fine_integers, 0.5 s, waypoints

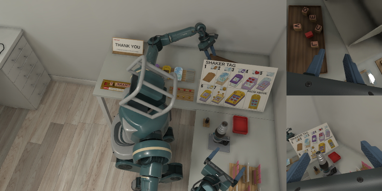R 363 -294 419, 71 68 -20, 69 -72 0, 110. L 493 483 151, 40 -47 -79, -76 -65 0, 40. Base. Camera 53 -588 1434, -2 53 -85, 100 -5 -6
36329,-29381,41920,-19737,-7951,-16102,11000,49336,48337,15099,24835,-11449,8509,4050,0,0,0

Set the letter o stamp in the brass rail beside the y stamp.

36311,-29440,41904,-19725,-7950,-16100,11000,49313,48296,15159,24844,-11456,8513,4050,11659,-324,-1462
